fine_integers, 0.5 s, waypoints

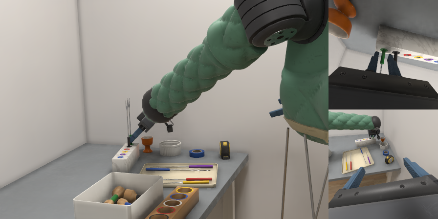R 607 -271 231, 83 43 -36, 52 -83 21, 110. L 1055 93 86, 46 54 -71, -76 65 0, 26. Camera -845 1072 634, 84 -50 -20, -52 -85 -4
60664,-27126,23123,-23270,-8575,-16881,11000,105541,9325,8567,-10039,21752,4218,2600

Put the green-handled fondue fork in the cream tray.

60682,-27135,23120,-23271,-8586,-16892,11000,105608,9289,8574,-10040,21747,4213,0
